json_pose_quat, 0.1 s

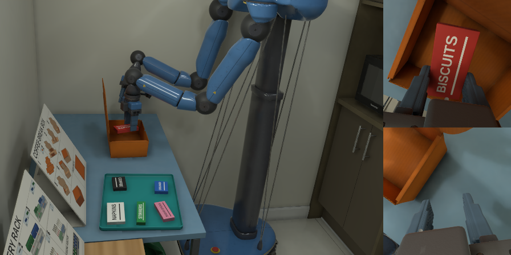R 516 -211 936, 28 34 -90, 71 -70 -5, 44. L 518 34 917, 3 -1 -100, 33 -94 2, 47. Base. Camera 720 1686 1648, -26 -88 -40, -97 24 9
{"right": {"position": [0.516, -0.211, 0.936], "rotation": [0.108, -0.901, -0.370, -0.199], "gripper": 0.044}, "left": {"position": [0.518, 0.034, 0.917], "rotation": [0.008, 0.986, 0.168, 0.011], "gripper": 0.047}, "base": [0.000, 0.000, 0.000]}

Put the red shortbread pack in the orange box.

{"left": {"position": [0.520, -0.029, 0.913], "rotation": [0.002, 0.998, 0.059, 0.004], "gripper": 0.041}}
